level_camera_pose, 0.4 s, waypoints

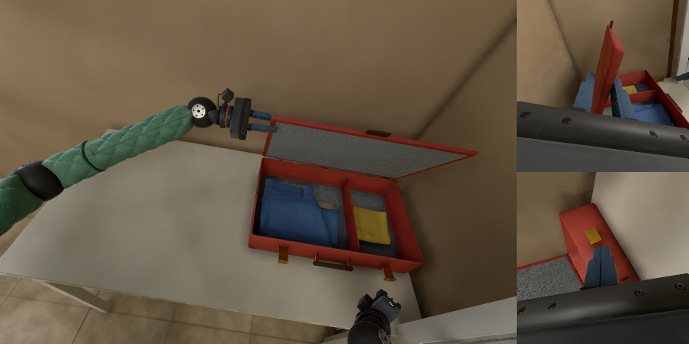R 444 698 159, 63 51 59, -37 86 -35, 0. L 96 422 542, 100 -1 -10, -8 44 -89, 24. Base. Camera 799, 9 76 64, 99 -12 0
R611674290563551559463586465000 L524606385600499490492544411024 B500500500

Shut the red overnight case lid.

R611674290563551559463586465005 L523613373599505484484561422024
